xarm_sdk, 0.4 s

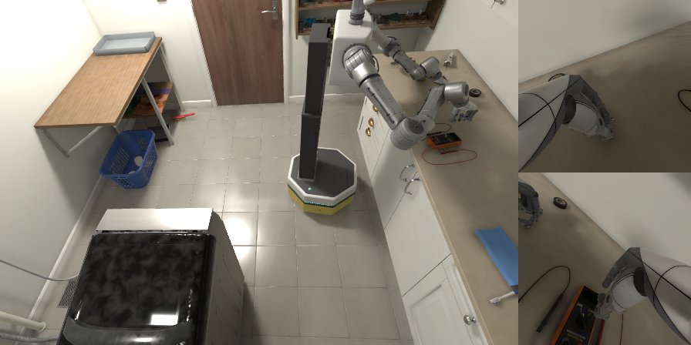R 600 -227 1031, 0 0 -100, 94 35 0, 4, tips 17 36 122, 19 65 124, 7 47 80, -11 43 71. L 620 67 922, 3 -38 -93, -100 -8 0, 0, tips 19 -45 122, 20 -57 124, 7 -49 68, -11 -46 61. Base. Camera -41 -1453 2017, -20 60 -78, 97 22 -9
right.set_servo_cartesian([600.0, -227.1, 1030.7, -180.0, -0.1, 110.5])
right.set_gripper_position(30)
right.move_thumb(17.3, 36.1, 122.2)
right.move_index(18.6, 64.9, 124.0)
right.move_middle(6.8, 47.0, 79.8)
right.move_ring(-11.0, 43.4, 71.2)
left.set_servo_cartesian([620.5, 67.1, 922.3, -179.8, -22.2, -85.4])
left.set_gripper_position(0)
left.move_thumb(18.7, -45.1, 122.5)
left.move_index(20.5, -57.4, 124.2)
left.move_middle(7.1, -49.0, 68.0)
left.move_ring(-11.1, -46.3, 60.7)
base.move(0.0, 0.0, 0.0)

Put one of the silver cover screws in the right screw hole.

right.set_servo_cartesian([600.0, -226.9, 1030.8, -180.0, 0.0, 110.5])
right.set_gripper_position(31)
right.move_thumb(17.8, 36.5, 122.7)
right.move_index(18.5, 65.1, 124.1)
right.move_middle(5.9, 47.1, 80.1)
right.move_ring(-11.0, 43.5, 70.7)
left.set_servo_cartesian([612.0, 59.1, 904.3, -180.0, -22.6, -86.8])
left.set_gripper_position(4)
left.move_thumb(18.7, -43.0, 122.5)
left.move_index(20.2, -58.4, 124.2)
left.move_middle(7.1, -48.0, 74.0)
left.move_ring(-11.0, -43.1, 68.0)
base.move(0.1, -0.1, 0.0)
